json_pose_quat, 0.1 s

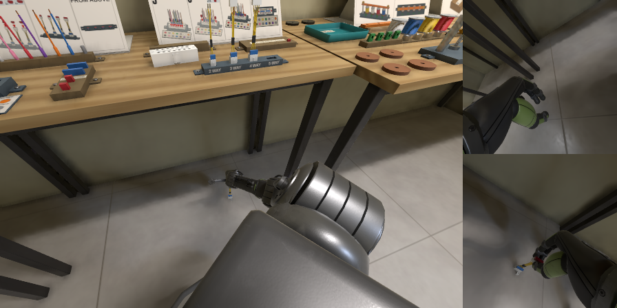R 416 -539 137, 0 -3 -100, 64 -77 2, 3, tips 15 36 125, 23 55 125, 7 54 125, -10 43 56, -22 42 51. L 340 277 306, -1 0 -100, -96 27 1, 24, tips 15 -27 124, 24 -66 125, 6 -66 125, -10 -40 66, -22 -39 59. Base. Head -54 46. Camera 69 -68 986, 40 -57 -72, -81 -58 0
{"right": {"position": [0.416, -0.539, 0.137], "rotation": [0.013, 0.940, 0.342, -0.004], "gripper": 0.003, "thumb": [0.015, 0.036, 0.125], "index": [0.023, 0.055, 0.125], "middle": [0.007, 0.054, 0.125], "ring": [-0.010, 0.043, 0.056], "little": [-0.022, 0.042, 0.051]}, "left": {"position": [0.340, 0.277, 0.306], "rotation": [0.004, 0.603, -0.798, -0.002], "gripper": 0.024, "thumb": [0.015, -0.027, 0.124], "index": [0.024, -0.066, 0.125], "middle": [0.006, -0.066, 0.125], "ring": [-0.010, -0.040, 0.066], "little": [-0.022, -0.039, 0.059]}, "base": [0.000, 0.000, 0.000], "head": [-0.950, 0.799]}

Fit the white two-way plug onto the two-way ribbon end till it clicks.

{"right": {"position": [0.416, -0.539, 0.138], "gripper": 0.000, "thumb": [0.016, 0.050, 0.120], "index": [0.022, 0.049, 0.123], "middle": [0.006, 0.046, 0.121]}, "left": {"position": [0.339, 0.277, 0.306], "rotation": [0.004, 0.603, -0.798, -0.001], "gripper": 0.023, "middle": [0.006, -0.065, 0.125], "little": [-0.021, -0.040, 0.059]}, "base": [-0.024, 0.021, 0.000]}
